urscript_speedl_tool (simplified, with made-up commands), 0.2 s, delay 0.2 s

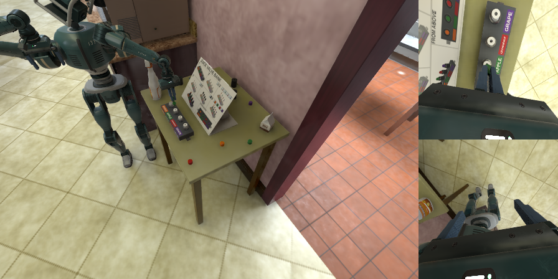R -804 547 919, 0 100 1, -94 0 -33, 110. L -205 751 908, 13 97 -23, -89 1 -46, 6. Base. Camera 907, 1 78 62, 100 -1 0

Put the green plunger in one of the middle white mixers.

right: speedl(in_tool([0.000, 0.000, 0.000, 0.00, 0.00, 0.00]), a=5)
right: rq_move(0)
left: speedl(in_tool([-0.015, 0.001, 0.059, 0.00, 0.00, 0.00]), a=5)
left: rq_move(240)
set_base([0.000, 0.000, 0.00])
